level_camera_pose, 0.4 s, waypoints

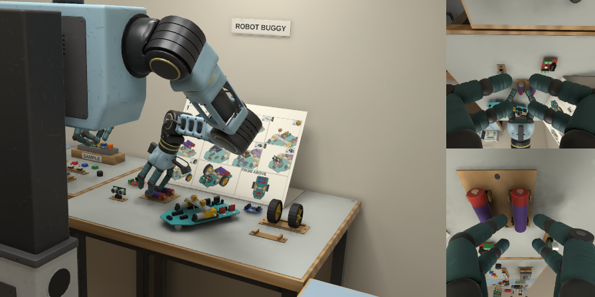R -191 495 1414, -37 91 18, -45 0 -89, 31, tips 19 -23 131, 19 23 131, -19 23 131, -19 -23 131. L -364 402 1499, 36 91 -18, 45 0 89, 16, tips 19 16 109, 19 -16 109, -19 -16 109, -19 16 109. Base. Camera 534, 1 25 97, 100 -4 0
R452624604463591518455500411031t500500500i500500500m500500500r500500500 L409601625536591482545500589016t500500500i500500500m500500500r500500500 B500500500

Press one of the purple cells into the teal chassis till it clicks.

R452626604463591518455500411031 L409601625536591482545500589017t500501500m500499500r500501500
